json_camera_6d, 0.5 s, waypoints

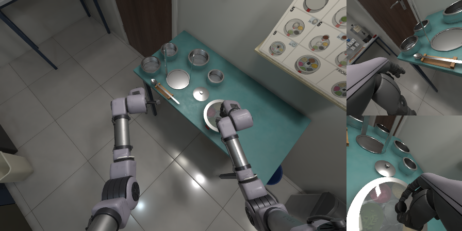R 261 -10 865, 0 36 93, 9 -93 36, 10, tips 12 28 124, 22 60 124, 5 45 63, -12 43 56, -28 40 51. L -155 -72 866, -1 36 93, 27 90 -35, 96, tips 15 12 123, 26 -105 124, 5 -106 125, -16 -106 122, -40 -102 103. Base. Camera 1674, 0 -36 -93
{"right": {"position": [0.261, -0.010, 0.865], "rotation": [-0.996, -0.081, 0.030, 0.086, -0.929, 0.360], "gripper": 0.010, "thumb": [0.012, 0.028, 0.124], "index": [0.022, 0.060, 0.124], "middle": [0.005, 0.045, 0.063], "ring": [-0.012, 0.043, 0.056], "little": [-0.028, 0.040, 0.051]}, "left": {"position": [-0.155, -0.072, 0.866], "rotation": [0.964, -0.246, 0.102, 0.266, 0.899, -0.349], "gripper": 0.096, "thumb": [0.015, 0.012, 0.123], "index": [0.026, -0.105, 0.124], "middle": [0.005, -0.106, 0.125], "ring": [-0.016, -0.106, 0.122], "little": [-0.040, -0.102, 0.103]}, "base": [0.000, 0.000, 0.000]}

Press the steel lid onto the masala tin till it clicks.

{"right": {"position": [0.261, -0.011, 0.866], "rotation": [-0.996, -0.079, 0.030, 0.084, -0.928, 0.362], "gripper": 0.021, "thumb": [0.015, 0.021, 0.124], "index": [0.023, 0.070, 0.126], "middle": [0.005, 0.044, 0.069], "ring": [-0.012, 0.042, 0.060], "little": [-0.028, 0.039, 0.055]}, "left": {"position": [-0.155, -0.072, 0.866], "rotation": [0.964, -0.246, 0.101, 0.266, 0.899, -0.348], "gripper": 0.096, "thumb": [0.015, 0.012, 0.123], "index": [0.026, -0.105, 0.124], "middle": [0.005, -0.106, 0.125], "ring": [-0.016, -0.106, 0.122], "little": [-0.040, -0.102, 0.103]}, "base": [0.000, 0.000, 0.000]}
